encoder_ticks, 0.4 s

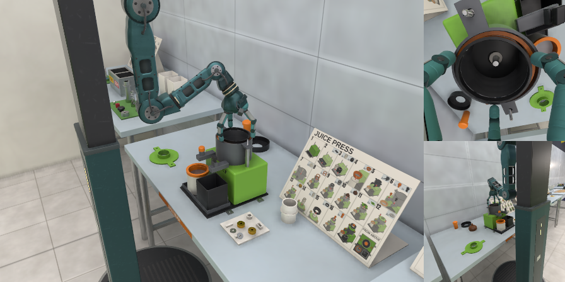R joints 7 -7 128 -23 -87 -147, 369 -77 256, 1 1 -100, -70 71 0, 119, tips 0 -69 153, 57 33 153, -59 34 153. Torso joints 811. Base. Camera -227 -1144 860, 38 80 -46, 90 -44 -2
2127,1971,3500,1785,1056,372,119,0,-69,153,57,33,153,-59,34,153,811,0,0,2048

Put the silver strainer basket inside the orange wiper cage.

2127,1968,3499,1785,1056,371,110,0,-67,153,54,31,153,-55,32,153,811,0,0,2048
